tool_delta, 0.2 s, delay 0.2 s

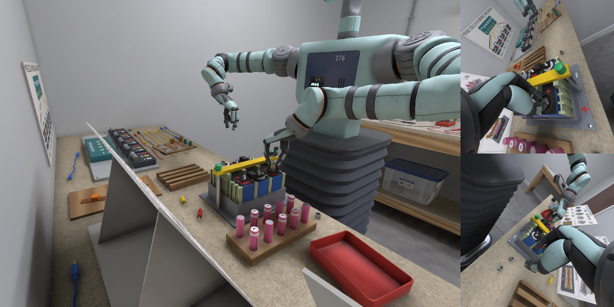R 5 190 818, 0 100 0, 57 0 -82, 14, tips 12 21 104, 13 58 105, 5 37 63. L 132 249 613, 2 100 -1, 93 -2 -38, 0, tips 12 -31 103, 13 -52 105, 5 -36 54. Base. Camera 378, 1 34 94, 100 -2 0

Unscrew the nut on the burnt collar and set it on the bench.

R500499500500500500501t500500500i500500500m500499500 L499498498503500427499t502487495i502513495m500499499 B500500500
